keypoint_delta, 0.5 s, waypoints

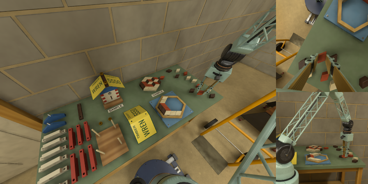R 550 601 513, 0 100 1, -78 0 62, 33. Base. Camera 671, 0 77 64, 100 0 0

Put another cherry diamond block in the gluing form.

R342478423476500489526501508 B500500500
